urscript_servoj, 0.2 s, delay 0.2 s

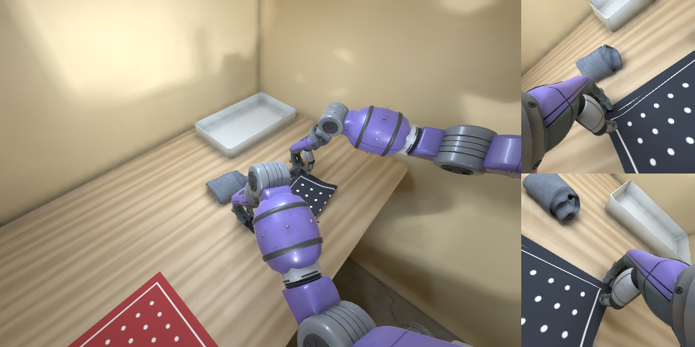R joints 85 3 -49 43 35 -69 18, 651 -38 30, -25 -6 -97, 95 20 -25, 24, tips 15 27 124, 21 67 125, 4 66 126, -12 66 121. L joints 60 17 -20 81 16 -89 27, 584 203 30, -24 -6 -97, -95 -20 25, 24, tips 15 -27 124, 21 -66 125, 4 -66 125, -12 -66 121. Torso joints 441. Base. Camera 280 409 596, 56 -41 -72, -57 -82 2
servoj([1.4801, 0.0466, -0.8603, 0.7497, 0.6173, -1.2061, 0.3124]) # right
rq_move(191) # right
set_thumb([0.015, 0.027, 0.124]) # right
set_index([0.021, 0.067, 0.125]) # right
set_middle([0.004, 0.066, 0.126]) # right
set_ring([-0.012, 0.066, 0.121]) # right
servoj([1.0467, 0.3027, -0.3469, 1.4141, 0.2836, -1.5577, 0.4746]) # left
rq_move(191) # left
set_thumb([0.015, -0.027, 0.124]) # left
set_index([0.021, -0.066, 0.125]) # left
set_middle([0.004, -0.066, 0.125]) # left
set_ring([-0.012, -0.066, 0.121]) # left
set_torso([0.441])
set_base([0.000, 0.000, 0.0000])

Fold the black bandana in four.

servoj([1.4870, 0.0389, -0.8588, 0.7330, 0.6162, -1.1960, 0.3083]) # right
rq_move(177) # right
set_thumb([0.015, 0.024, 0.124]) # right
set_index([0.021, 0.069, 0.125]) # right
set_middle([0.004, 0.069, 0.125]) # right
set_ring([-0.013, 0.070, 0.122]) # right
servoj([1.0555, 0.3018, -0.3472, 1.4042, 0.2821, -1.5516, 0.4714]) # left
rq_move(178) # left
set_thumb([0.015, -0.024, 0.125]) # left
set_index([0.021, -0.069, 0.125]) # left
set_middle([0.004, -0.070, 0.125]) # left
set_ring([-0.012, -0.070, 0.121]) # left
set_base([0.000, 0.000, 0.0001])
